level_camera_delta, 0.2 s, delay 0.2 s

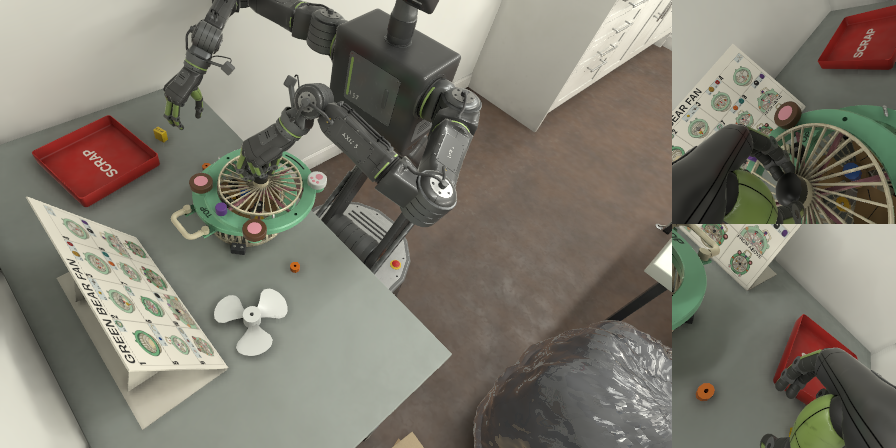R -310 836 964, 1 100 0, -67 1 -74, 46, tips 15 16 124, 24 78 125, 7 77 125, -10 40 66, -21 39 59. L -84 737 695, -1 100 1, 95 0 33, 28, tips 15 -25 124, 24 -68 125, 6 -69 125, -10 -43 56, -22 -41 51. Base. Camera 962, 9 79 60, 99 -12 0

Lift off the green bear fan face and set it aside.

R500500500500500500499t500500500i500499500m500500500r500500499l500500500 L563504431500484500485t501478494i499510497m500511496r500500500l501501501 B500500500
